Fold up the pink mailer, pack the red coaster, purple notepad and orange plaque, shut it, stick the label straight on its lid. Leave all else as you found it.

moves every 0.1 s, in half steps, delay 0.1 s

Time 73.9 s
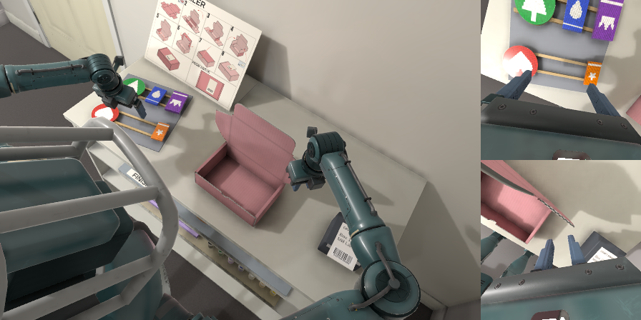C558 R563699352502600508595496531028e572637274 L426719427508598520594499465108e361650374

R524476495494464501500 L409532544500486500500
R524476495496464499500 L422534536500490500500
R522472495496462499500 L437530528500492500500
R523472493494464499500 L466518514
R523474493494464501500 L489506505502498502500
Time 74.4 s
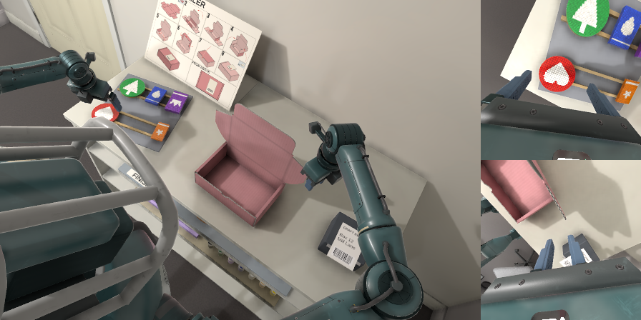C558 R569692351500600504581498559028e572636274 L407726436507598520596499473108e357649370

R524474495496464500500
R522476495496466499500
R512486497496478499500
hold
hold
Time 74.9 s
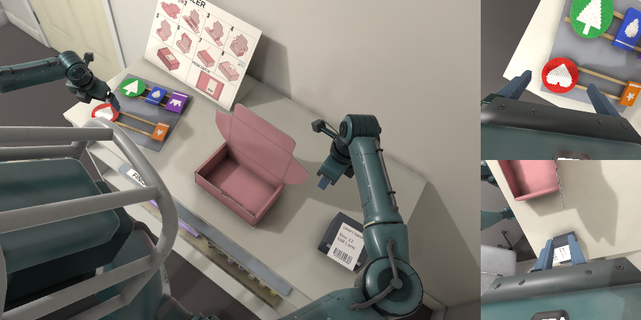C558 R574687349500600499562500579028e571634275 L407726436506597521596500474108e357649370

hold
L502518500
L502536502
L500544502
L498542502
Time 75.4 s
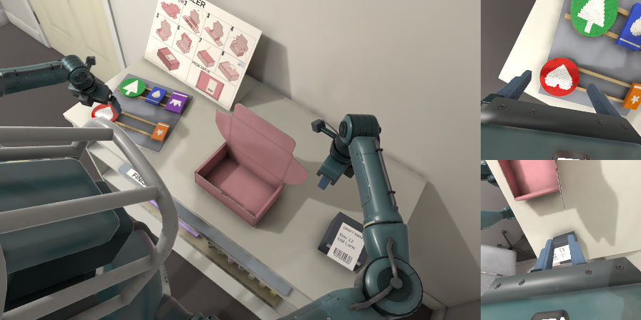C558 R574687349500600499562500578028e571634275 L407731436506597521596500474108e358650371

L500538502
L500534500
L502518500
hold
L500500500
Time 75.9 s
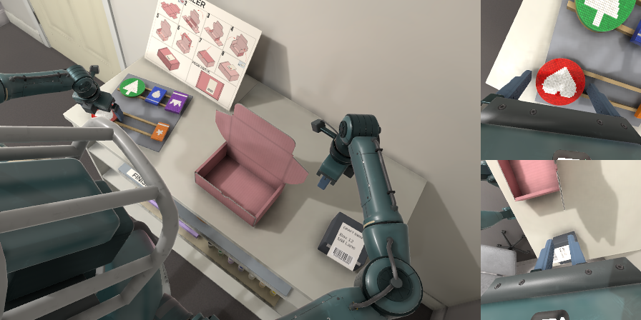C558 R574687349500600499562500578028e571634275 L407739436506597521596500473108e360652373

L500500500500500500474
hold
hold
hold
hold
hold
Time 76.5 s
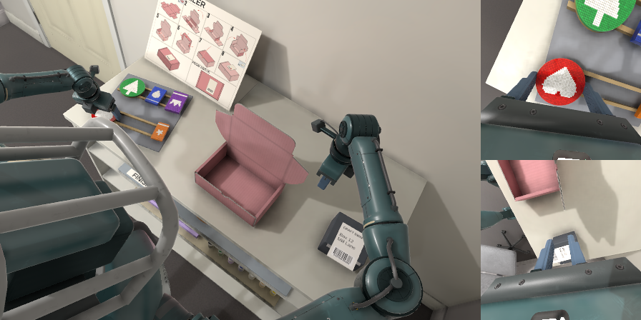C558 R574687349500600499562500578028e571634275 L407739436506598521596500473088e360652373

L500500500500500500493
L500500500500500500504
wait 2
L500496500
L500478500
L498456500
L498448498
L500450498
L500470500
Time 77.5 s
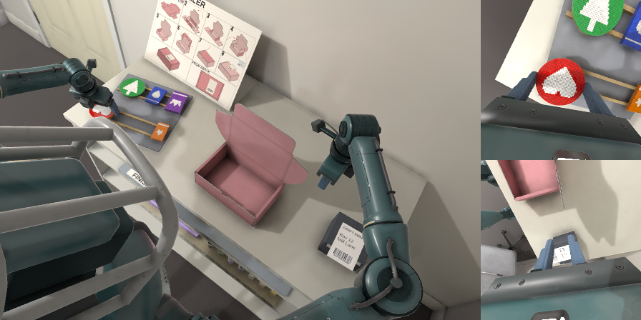C558 R574687349500600499562500578028e571634275 L407730436506597522596500474088e357650371

hold
L500500500
hold
L504498498
L521482491500504500500
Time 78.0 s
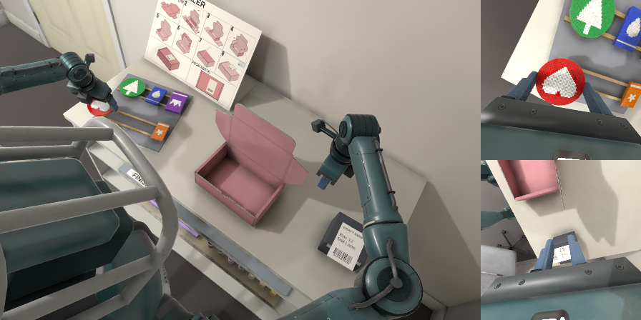C558 R574687349500600499562500578028e571634275 L407727436506598521596500474088e357650371

L544464484500508500500
L567456473500510500500
L584456465500512500500
L594466460500512500500e528498527
L595480456498512500500e536498534
